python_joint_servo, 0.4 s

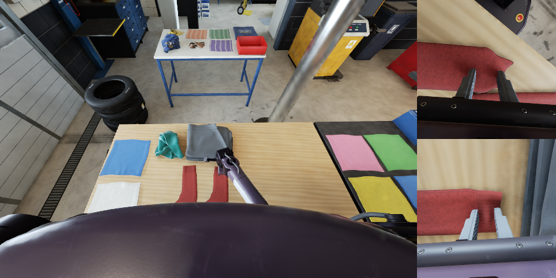R joints 2 -2 -23 71 3 -73 110, 414 -75 814, 0 0 -100, 100 1 0, 26. L joints -45 -7 -25 101 38 -54 13, 144 88 818, 0 0 -100, -52 85 0, 35. Torso joints 943. Base. Head 0 58. Camera 120 0 1640, 53 0 -85, 0 -100 0
right.servo_j([0.037, -0.034, -0.404, 1.235, 0.060, -1.277, 1.912])
right.gripper.move(0.026)
left.servo_j([-0.790, -0.115, -0.429, 1.761, 0.666, -0.934, 0.221])
left.gripper.move(0.035)
torso.move(0.943)
base.move(0.000, 0.000, 0.000)
head.move(0.001, 1.011)

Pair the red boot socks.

right.servo_j([0.028, -0.028, -0.415, 1.238, 0.067, -1.277, 1.915])
right.gripper.move(0.015)
left.servo_j([-0.785, -0.118, -0.440, 1.755, 0.677, -0.926, 0.220])
left.gripper.move(0.014)
